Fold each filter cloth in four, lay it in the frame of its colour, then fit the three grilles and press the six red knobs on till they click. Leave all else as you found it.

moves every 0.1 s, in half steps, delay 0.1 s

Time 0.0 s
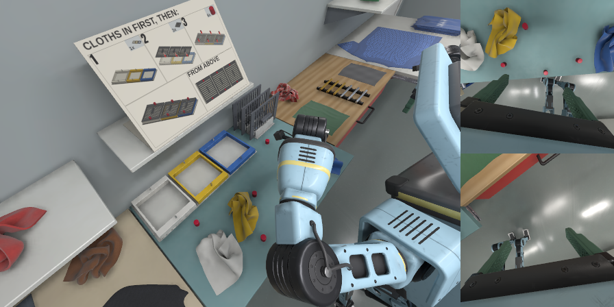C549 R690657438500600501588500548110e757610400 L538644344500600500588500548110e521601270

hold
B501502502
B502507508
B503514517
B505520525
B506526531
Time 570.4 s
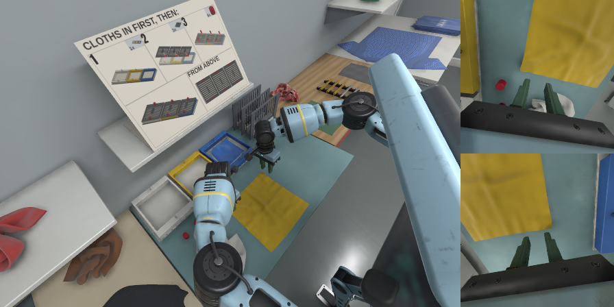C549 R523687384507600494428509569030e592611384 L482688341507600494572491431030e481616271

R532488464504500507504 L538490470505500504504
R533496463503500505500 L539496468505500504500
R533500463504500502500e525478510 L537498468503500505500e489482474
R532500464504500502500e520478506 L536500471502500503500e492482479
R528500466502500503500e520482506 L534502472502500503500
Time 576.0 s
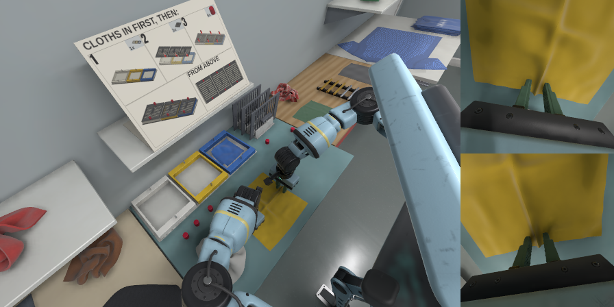C549 R537702367500600501429499570024e601611389 L499703330500600500571500429024e476619262

hold
R500506500499500498494 L499506498500500500494
hold
R502504499
hold
R500506500500500500494 L502504499498500501493
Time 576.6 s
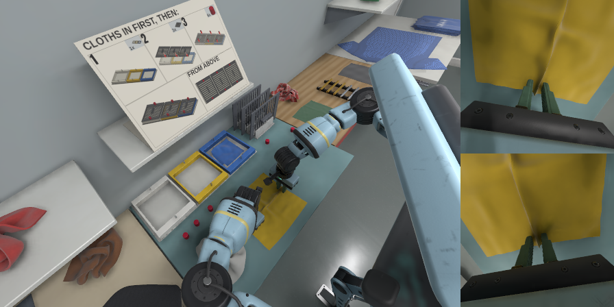C549 R537702367500600500429500570018e601612389 L499703330500600501571501429018e476619262

hold
R502504499
hold
R500504500500502500496 L499506498499500498497
L499506498499500498497
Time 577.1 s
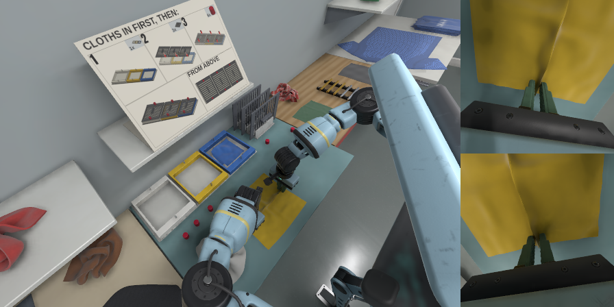C549 R537702367500600501429499570007e601611389 L499703330499600500571501430007e476618262

R500506500 L499504498500500500497
hold
R502504499499500498495
L500506500
R500506500
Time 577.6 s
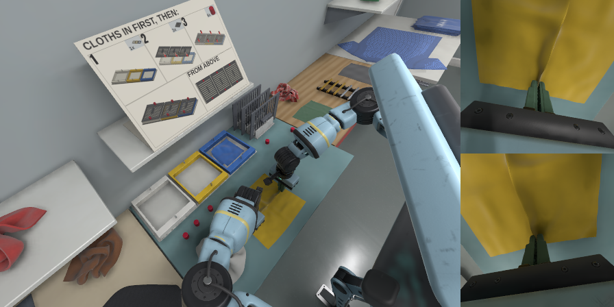C549 R536702367500600501429500571003e601612389 L499703330499600500571501430003e476618262

hold
L500504500
hold
R500504500
L500506500
hold
L500504500
hold
R500506500
hold
R500504500 L500506500
hold
hold
hold
R500506500 L500504500
hold
hold
R500504500
L500506500
hold
hold
L500504500
R500506500
hold
L500506500
R500504500
hold
hold
L500504500
hold
hold
hold
hold
L500506500
R500506500
hold
L500504500
R500504500
hold
L500506500
hold
L500504500
hold
R500506500
hold
R500504500 L500506500
hold
hold
hold
L500502500
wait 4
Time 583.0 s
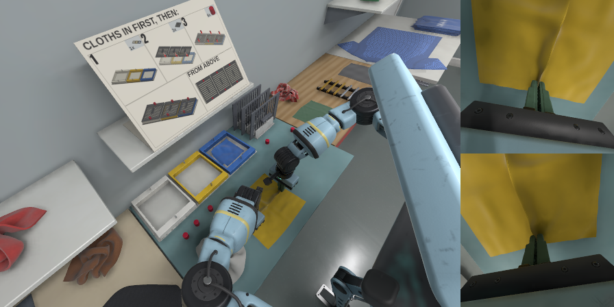C549 R536702367500600501429500571003e601612389 L499703330499600500571500430003e476619262

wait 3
R502500499 L500498500
R502490499 L499488498
R502478499 L500476500
R502464499 L502462499
R502452499 L502452496499502498500
R501444497498498501500 L501446497
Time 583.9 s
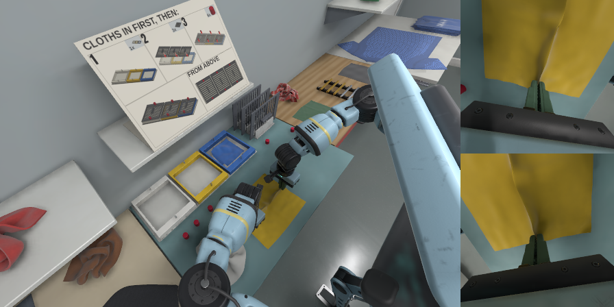C549 R537696367500600501429500571003e602609390 L500697329500600500571500429003e476616261

R502444496e512464500 L501444497
R503442498500500500500 L503442498
R505444497 L503442498e500464493
R506446494 L505446492e500468493
R510448489 L509450488e498470485
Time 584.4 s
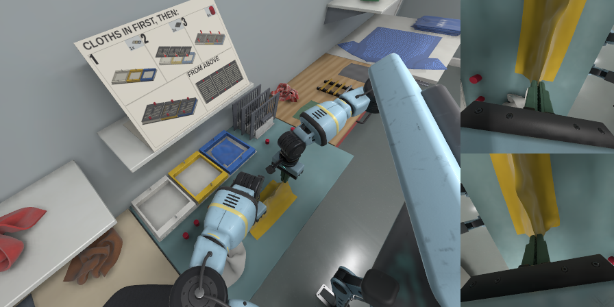C549 R538681366500600500429500570003e606600390 L500681329500600500570500429003e475608258

R515452483 L516454481e498474485
R521456477500498500500 L525456475500498500500e498470482
R528462473 L529462470
R529464470 L529464468
R532472468 L532472464
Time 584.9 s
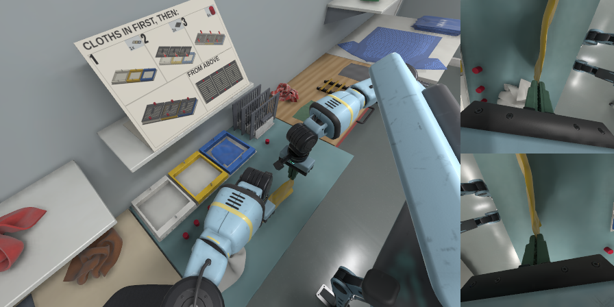C549 R544667360499600500428499570003e612592390 L507668321500600500571500430003e474599252

R535478466499498498500 L534478464500498500500
R539488464 L538488462
R539494461e516484499 L539494461
R541498460 L540498458e498490489
R543500459 L540500458e500490493
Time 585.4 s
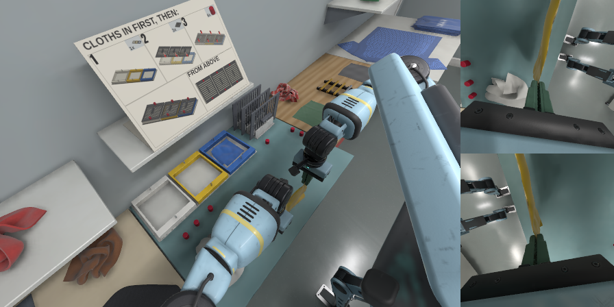C549 R554664351500600500428500569003e616588390 L516665312500600500572500430003e473596249

R541500460 L541500460e500492496
R541500460 L543502459e501494497
R541500460 L539502461e502492499
R538500462e503494498 L536500463e503492501
R530500472e504498500 L529500470
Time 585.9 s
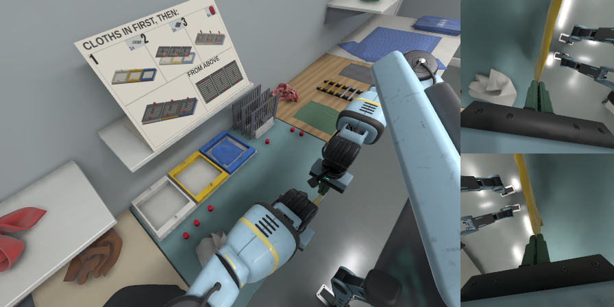C549 R565664340500600500428500569003e619585389 L527665301500600500572500430003e474594247

R521500480e503500501 L521500480
R511498488 L511498491
L506500494
hold
hold
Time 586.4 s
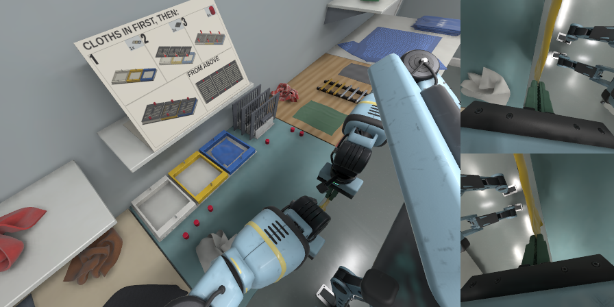C549 R569664336500600500428500569003e619584389 L531665297501600500572500430003e474593247

hold
R502502499 L500502500
R501504497 L502504499
R502510496 L503510498497500499500
R506518494497502499500 L507518496
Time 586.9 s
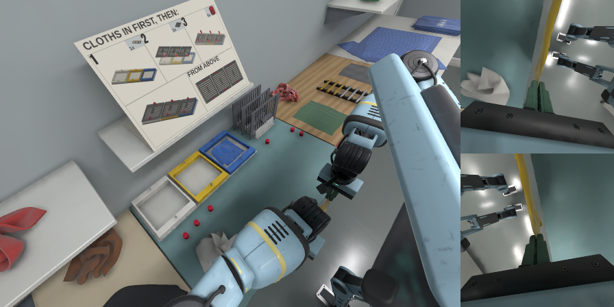C549 R569665335500600500428500569003e619585389 L532665297501600500572499430003e474593247

R507528493496502498500 L508530495497500499500
R506538491496500498500 L509540492498500497500
R505546492498500497500 L507546493
R502548496 L504550495499500498500e499526513
R500550500 L502552499e500524514
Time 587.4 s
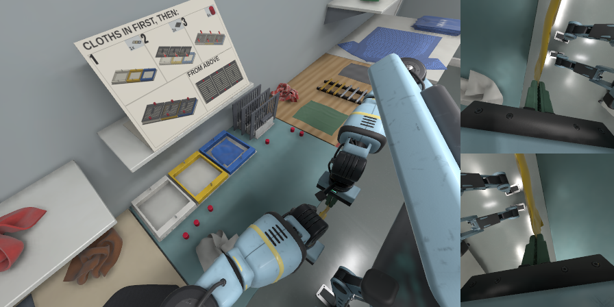C549 R571674333502600498428503570003e616590390 L534675295503600498572496430003e473599250

R499550503 L499550503
R493546507 L493544507
R487540513497500499500e488522500 L484538512499498498500
R479532520 L478532521498498497500
R472526527498500497500 L472528527496500498500e499514503
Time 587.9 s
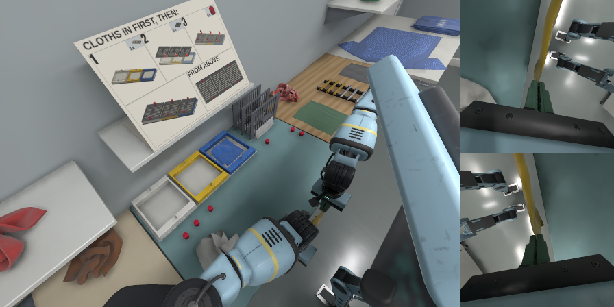C549 R568688336503600496428505570003e611599391 L531689298504600496572494431003e472608253

R468522532498500497500 L468520532
R468522532496500498500 L468522532498500497500
R468520532495500496500 L468522532496500493500
R466516533494500494500 L466516533494500494500
R466514533493500493500 L468512532493500493500
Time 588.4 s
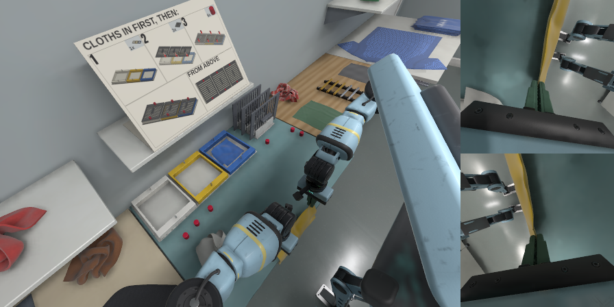C549 R560693344507600493428510569003e610602392 L523694306507599493572490431003e473611253

R467512530492500491500 L470510531492500491500
R469510529489500490500 L470510531491500489500
R469508529489500490500 L470508531490500487500e508512521
R470508531489500490500 L470508531488500489500
R470508531489500490500 L470508531488500489500
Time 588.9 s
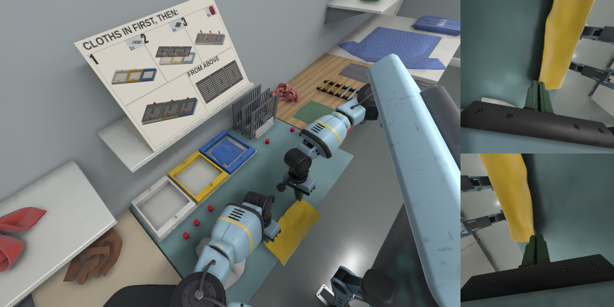C549 R551696352516597484430523568003e606609391 L514697314517597484570477432003e474615257

R470508528491500489500e471518487 L471508530491500489500
R470506528491500489500e467516485 L471506530491500489500
R474506526492500491500 L474504526492500491500
R477508524493500493500 L478506521493500493500
R478504521493500493500 L478504521494500494500
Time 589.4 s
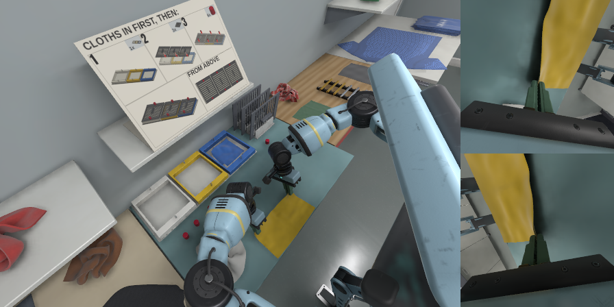C549 R543698361526593475433536565003e598615388 L506699322526593474567463435003e478621264

R478502521494500494500 L479504523494500494500
R479504520494500494500 L480504522494500494500
R479504520494500494500 L479502520494500494500
R481504519496500493500 L479504520495500496500
R480502517497500495500 L483504518495500496500
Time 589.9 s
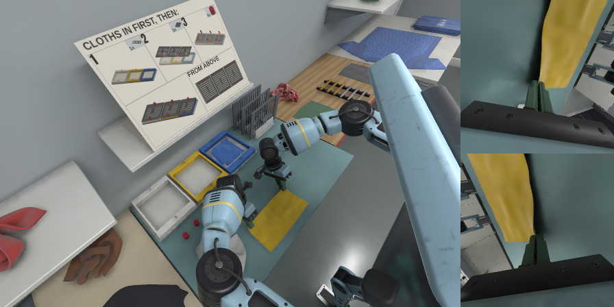C549 R538698366531590470435543563003e593620385 L500700327531590469565456437003e481625270

R486504511496500498500 L487502513497500495500
R491502508496500498500 L489500509498500497500
R495502508 L494500506
hold
R500500500
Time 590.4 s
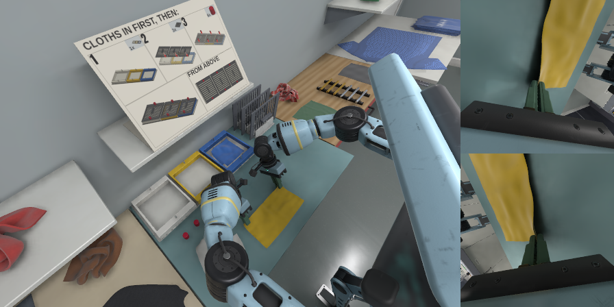C549 R535699368533588467436547561003e589623381 L498700330534588467563453439003e485627275

hold
hold
hold
R500500500500500500514 L500500500500500500513
hold
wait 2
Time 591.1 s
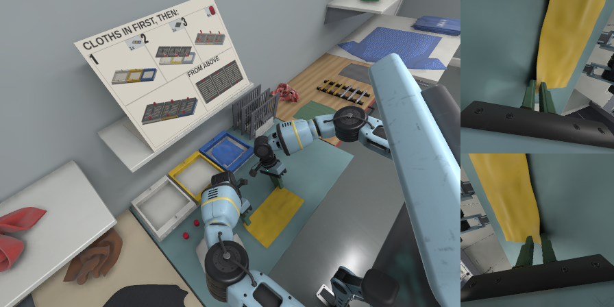C549 R535699368533589467436547561017e589623381 L498700330533588467563453439016e485627275

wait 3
R498498501 L498500501
R497496502 L498496504
R494492506503500501500 L494490506501500502500
R492486510505500504500 L491484508505500504500
R490480511506500506503e497478502 L487480510506500506503
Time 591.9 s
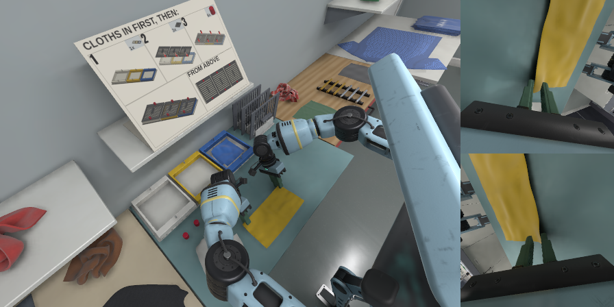C549 R534698369533589468436545562017e588623381 L497699331533589468564454438016e485627275

R491478508506504506500 L489480512506502506500e498478501
R494476501507506507505 L490478514510506505508e496474500
R502478492509512511500 L493478511513512506500
R510478482511518514506 L496476509515516505506
R515476474512524516500 L498476508518518506500
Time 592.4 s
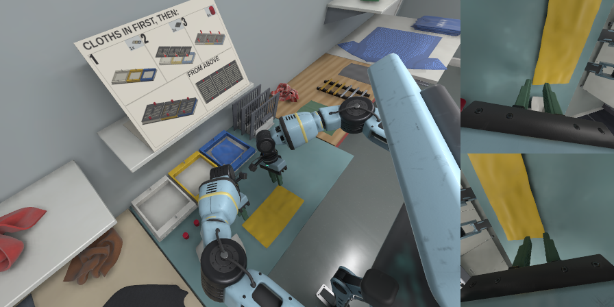C549 R533692369523594473437535570030e592616384 L494693334526593475562464430030e484621274

R519476469511526517506 L501476509519520504506
R520476468511526517500 L501478509519522504500
R519478469510526515504 L501478509519522504504
R515480467508528514500e530460507 L505480508518524503500
R514484465510530513500e523462502 L510486508517526501500
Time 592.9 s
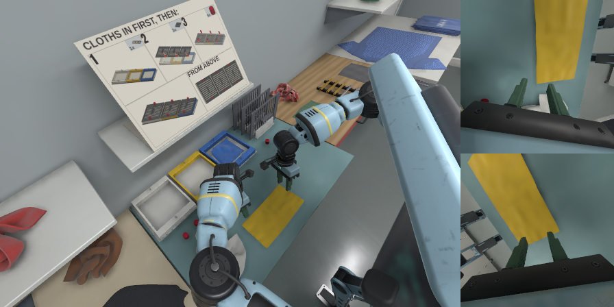C549 R538685360501598481455517588041e607603391 L495686337517598489545482413040e480615268

R508488464509530511500e513468499 L514490510513528499500
R506494464507530507500 L517494513511530498503
R506498464506532506500 L522498512510530496500
R504496462506532506504 L522498512510532496500
R503496463508532505500 L522498512507532496500
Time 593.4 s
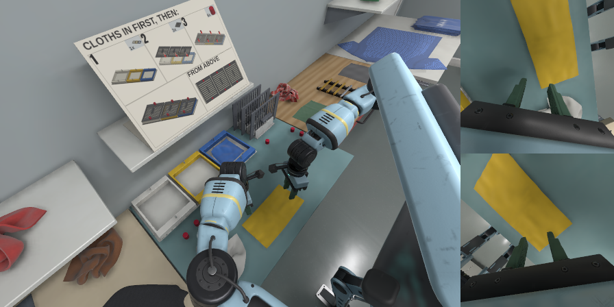C549 R540683351489599490479508597041e608597390 L499684340517598494521491403043e479615267

R503498463508534505500 L522498512507532496500e506498510
R503498463506534506500e476474480 L522498512507532496500
R503498463506532506500e472476477 L522498512508532497503
R499500468505532504500e469482477 L521500511507530496500
R495504473505534504500 L521504511505532497500
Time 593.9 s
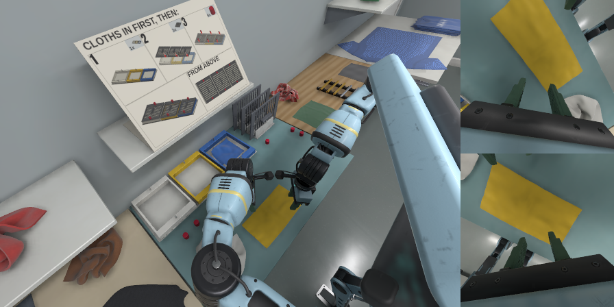C549 R541682341483598500509501600045e602590385 L505683343518598496490498400046e481615270

R493510478504534502500 L520512509502532496500
R489512483502534503500 L518512510501532497500
R486516485501534502500 L517514508501532497500
R486516485501532502500 L520514509499534498500
R487514487501532502500 L517516508499534498500
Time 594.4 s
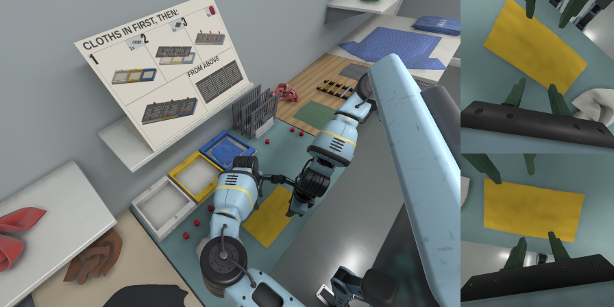C549 R538686335482598508540500592045e593590379 L510687346519598491460500408046e484619275

R485514488501534502500 L518516510501534497500e521506527
R485514488501532502500 L517514508499532498500
R488514489501528502500 L514512508499528498500
R491512489501522502500e478504483 L511512507499522498500
R493506493501516502500 L509508506500516500500
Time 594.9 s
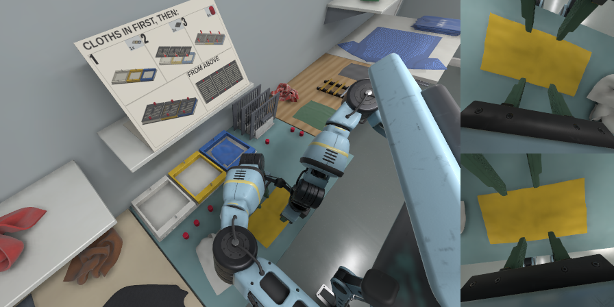C549 R534690332484598514565500576045e585594375 L515691348517597485435500424046e490621281

R496502498500510500500 L506504501500508500500
R499502498500504500500 L502500499500504500500
R500502500 L500500500
hold
hold
hold
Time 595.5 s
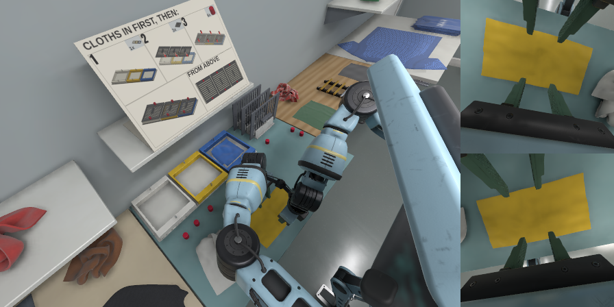C549 R533690331484598515569500572045e583594373 L516691348516597484431500428046e492622283

hold
R500502500 L500502500
R500506500 L501508502
R500512500500500500503 L504512502
R501520497 L504518502
R501524497 L504524502502500499500
R502526499 L504528502
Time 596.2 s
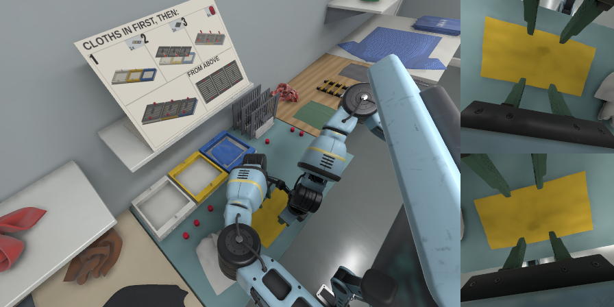C549 R534693331484598515569500572048e582596373 L516694349516597484431500428046e492624283

R500524500 L502526503
R500520500 L501520502
R500516500 L500516500
R500512500501502502500 L500512500
R500508500 L500508500
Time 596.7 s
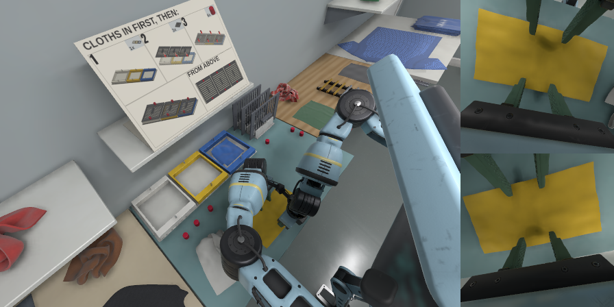C549 R534699331484597516569500572048e580601372 L517700349517597484430500428046e493628284

R502504499500500500500 L500504500
L500502500
hold
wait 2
R500502500 L500502500
R498504501 L500504500
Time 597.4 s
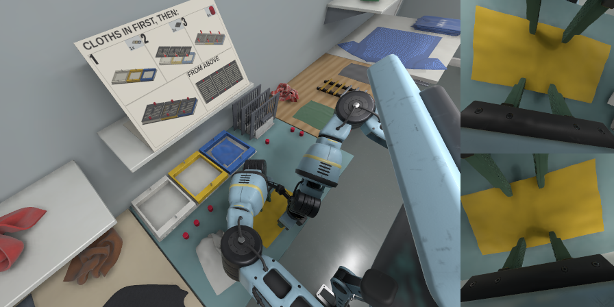C549 R534700331484597516570500572048e580601372 L517701349517597484431500428046e494629284

R498504501 L502506499
R498504501 L502506499
R500504500 L502506499
R500504500 L502506499
R498504501 L502506499
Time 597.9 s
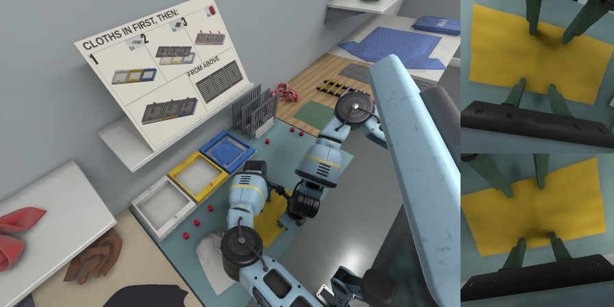C549 R534701331484597516570500572048e580602372 L517703349517597484431500428046e494629284

R498504501 L502506499
R498504501
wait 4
R501504502500500500494 L499506498498500501496
hold
hold
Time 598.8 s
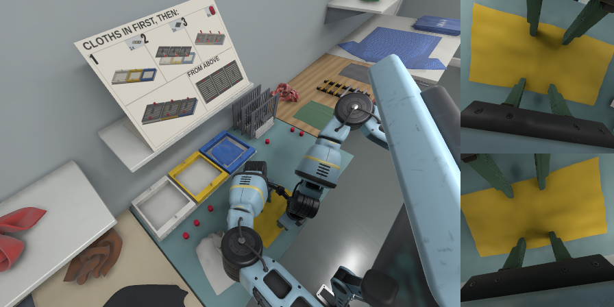C549 R533701331484597516570500572043e580603373 L517703349517597485431501428044e494630284

R498504501 L499504498
R498504501500500500494 L499504498500500500493
L499506498
R501504502
hold
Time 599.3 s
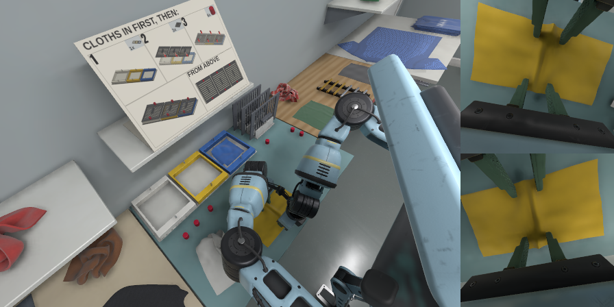C549 R533701331483597516570500572036e580603373 L517703349517597485431501428036e493630284

R501504502500500500494 L499506498498500501494
hold
hold
hold
R500504500499500498494 L499504498500500500494
hold
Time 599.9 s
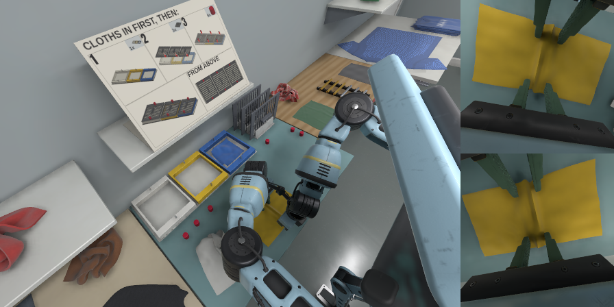C549 R533701331483597516570501572030e580603373 L517703349516597485431501428030e494630284

L500506500
hold
R501506502500500500494 L499506498498500501493
hold
hold
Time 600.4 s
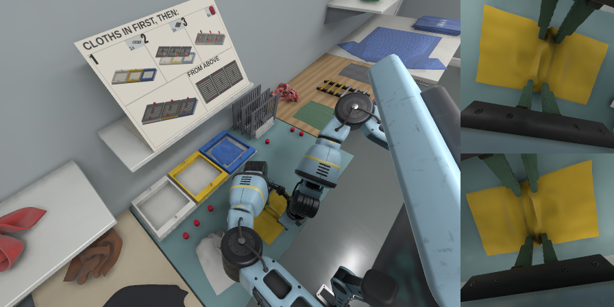C549 R533701331483597515570501572019e580603373 L517703349516598485431500428018e494630284

R500504500
R500504500502500499493 L497506499500500500494
hold
hold
hold
R501506502500500500496 L499506498498500501496
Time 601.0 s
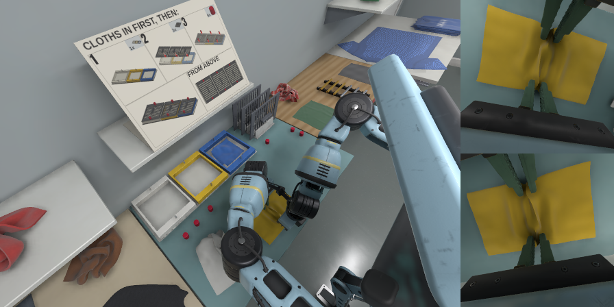C549 R533701331484597516570500572012e580603372 L517703349517598485431501428012e494630284

hold
R501504502 L497506499500500500497
hold
R500504500499500498495
R500506500
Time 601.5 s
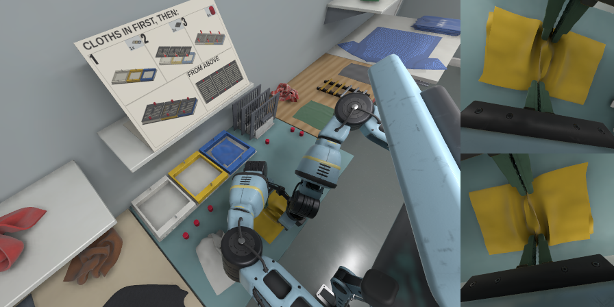C549 R533701331483597516570500572007e580603372 L517703349517597485431501428002e494630284

hold
R500504500500500500500
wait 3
R501506502
hold
R500504500
hold
hold
R500506500
hold
hold
R500504500
hold
hold
R500506500
hold
hold
R500504500
hold
hold
R500506500
hold
hold
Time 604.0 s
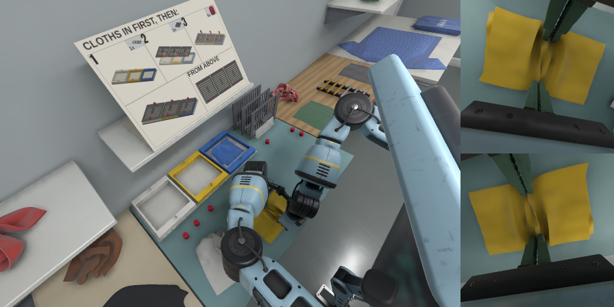C549 R533701331484597516570500572005e580603373 L517703349517597485431501428002e494630284

R500504500
hold
hold
hold
R501506502
hold
hold
R500504500
hold
R500506500
hold
hold
hold
hold
R500504500
hold
hold
R500506500
hold
hold
hold
R500504500
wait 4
R501502502 L499504498
R501498502 L499498498
R500490500 L497492499
R500480500 L498482501498502501500
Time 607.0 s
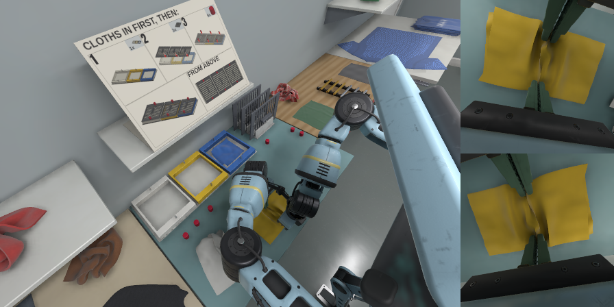C549 R533701331484597516570500572005e580603373 L517702349517597485431501428002e493629284

R500472500 L500472500
R500470500 L503468501
R500468500 L500468500
R500468500e510472501 L500470500
R500472500 L500470500
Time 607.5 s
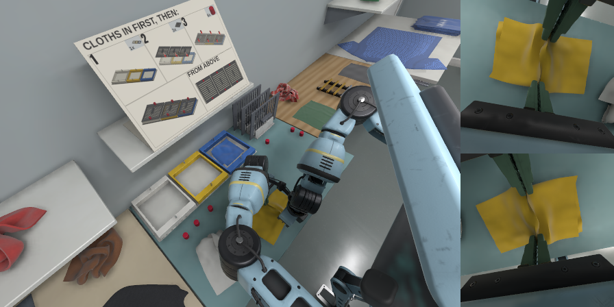C549 R533692331484597516570500572005e583597373 L517694349516597484430500428002e493625283

R500478500499500498500 L500476500
R500486500 L501488497
R498490501 L500490500
hold
R500500500
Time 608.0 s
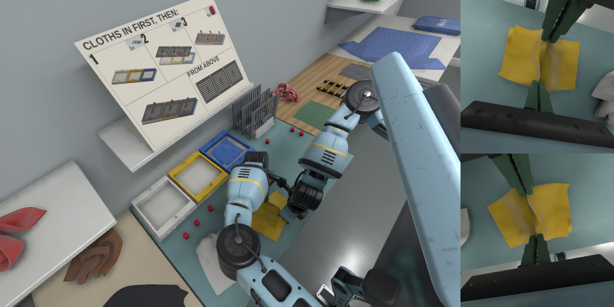C549 R533688331484598515570500572005e584594374 L517690349516597484430500428002e492623283

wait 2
R500500500 L500500500
R500496500 L500496500
R500488500 L500488500
R500480500 L500480500
R500470500 L500470500
R500460500 L500460500
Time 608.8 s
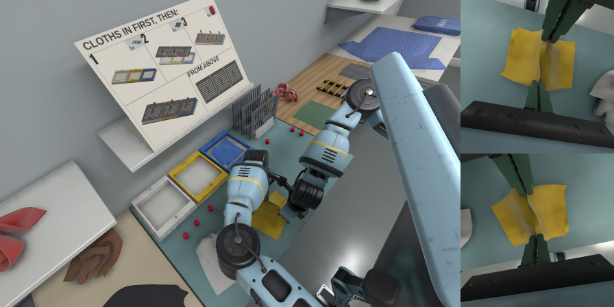C549 R533685331484598515570500572005e585592374 L517687349516597484430500428002e492621283

R500454500 L500452500e497468502
R500452500e514468496 L502452499
R500454500500498500500 L499452498
R500456500501496502500 L499454498500496500500
R502466503500490500500 L497466495500490500500
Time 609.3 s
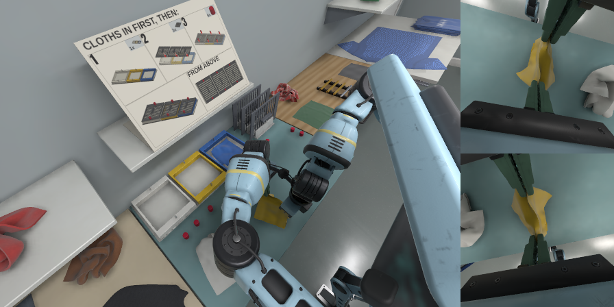C549 R533672331484597515569500573005e590584374 L517674349516597484431500428002e491613282

R503476505500484500500 L497476492500484500500
R503486508500478500500 L495486489500478500500
R503492508500474500500 L494492487500474500500
R503494508500472500500 L494494487500472500500
R504496510500472500500e521498515 L494494487500472500500
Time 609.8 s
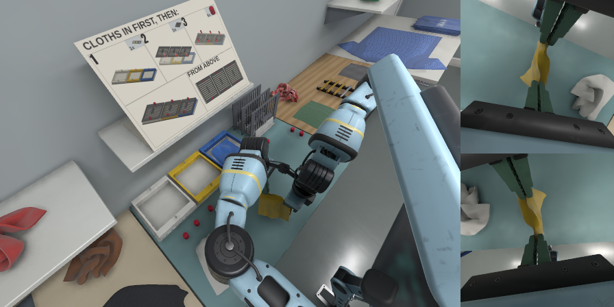C549 R534667333481597513556500583005e594583377 L516669346518597487443500418002e487611278

R506496510500470500500e520500513 L495494484500470500500
R505496508500470500500e521502515 L495496484500470500500
R503498508500472500500 L496498486498472501500
R504498510500472500500 L494498487500472500500e485488476
R502498511499470498500 L496496486500470500500e485490476
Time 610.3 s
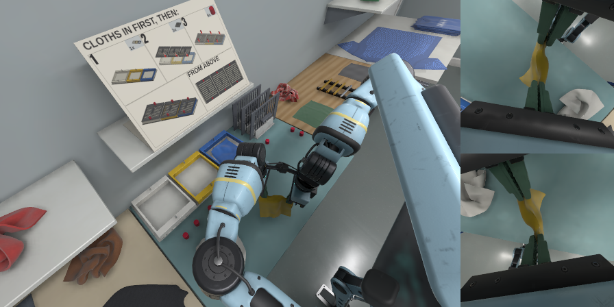C549 R535666336478597507529500596005e600585381 L515667342521598493471500404002e482609271

R500498507499470498500 L498498485500470500500e485494476
R498500508500470500500 L499502487500472500500
R498500508501472502500 L499500487500472500500
R498500508500472500500 L499500487500472500500
R498500508500470500500 L499500487500472500500
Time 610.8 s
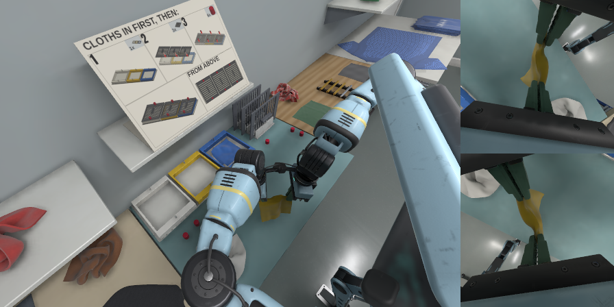C549 R535666338477597501504500600005e603587384 L514667339522597499496500400002e479608266

R500500507500470500500 L500500486500470500500
R500500507500472500500 L501500487500470500500
R498500508500472500500e510510508 L501500487500470500500
R495500508500470500500 L501500487500472500500e492488479
R495500508500470500500 L501500487498472501500
